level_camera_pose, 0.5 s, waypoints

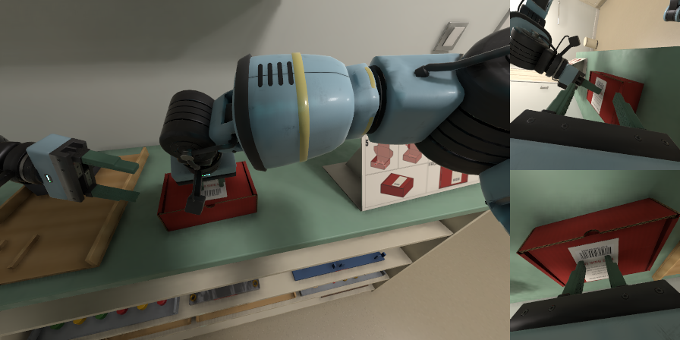R -106 297 298, -11 91 41, -97 -1 -26, 36. L -235 232 234, 93 37 5, -37 93 -2, 70. Base. Camera 380, 0 65 76, 100 0 0
R474574324489591541403499474036 L441558309593537505463593498070 B500500500

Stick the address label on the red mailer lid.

R474572321489591540403499474036
